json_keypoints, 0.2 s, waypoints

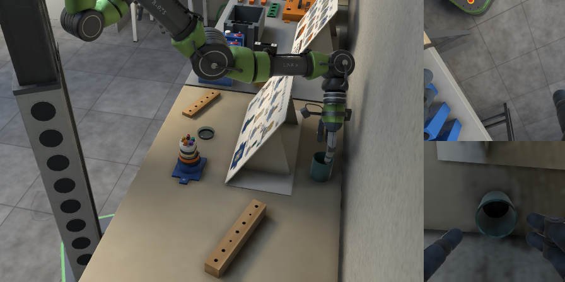R 619 -345 962, -1 0 -100, 35 94 0, 70, tips 0 -44 146, 12 43 147, -12 43 147. L 273 420 1042, 0 0 -100, -51 86 0, 126, tips 0 75 145, 12 -74 147, -12 -74 147. Base. Camera 35 -1206 1802, 22 74 -64, 96 -28 0
{"right": {"points": [619.4, -345.2, 1081.8, 603.2, -386.7, 961.7, 634.3, -302.7, 961.9], "thumb": [0.0, -43.9, 145.9], "index": [11.5, 42.9, 146.8], "middle": [-11.5, 42.6, 146.8]}, "left": {"points": [272.8, 420.1, 1162.2, 235.7, 483.2, 1042.2, 309.6, 357.1, 1042.1], "thumb": [0.0, 75.2, 145.4], "index": [11.5, -74.1, 146.5], "middle": [-11.5, -74.1, 146.5]}, "base": [0.0, 0.0, 0.000]}

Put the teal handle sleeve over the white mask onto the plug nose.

{"right": {"points": [619.0, -343.9, 1078.1, 603.0, -386.1, 958.2, 635.0, -302.0, 958.0], "thumb": [0.0, -44.1, 145.9], "index": [11.5, 43.3, 146.8], "middle": [-11.5, 43.4, 146.8]}, "left": {"points": [272.7, 420.1, 1162.2, 235.6, 483.1, 1042.3, 309.5, 357.1, 1042.1]}, "base": [0.2, 0.0, 0.000]}
